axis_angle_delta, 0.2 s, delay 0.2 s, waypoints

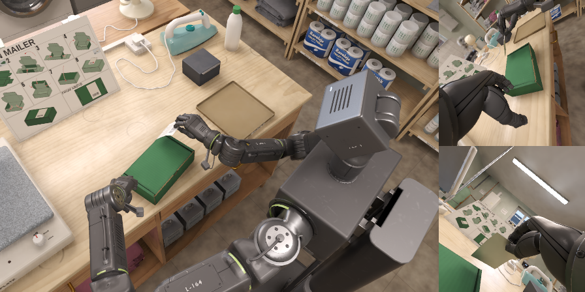R 536 15 1025, 79 6 -61, 61 6 79, 0, tips 13 38 103, 17 46 105, 4 48 104, -11 46 102, -23 46 92. L 472 280 997, 0 0 -100, -55 83 0, 60, tips 13 -3 104, 17 -76 105, 3 -76 105, -10 -76 102, -23 -78 91. Base. Camera 49 502 1945, 31 -47 -83, -76 -65 9

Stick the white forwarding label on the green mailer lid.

right position: -1.5 7.6 0.0; rotation: 0.15 -0.15 0.98 2.2; thumb: 0.1 0.8 -0.3; index: -0.1 -0.7 -0.3; middle: 0.0 -0.3 -0.1; ring: 0.0 0.0 0.0; little: 0.0 0.1 0.0
left position: 0.0 0.0 0.0; gripper: 6.1; thumb: 0.0 0.0 0.0; index: 0.0 0.0 0.0; middle: 0.0 0.0 0.0; ring: 0.0 0.0 0.0; little: 0.0 0.0 0.0
base: 0.0 0.1 0.0
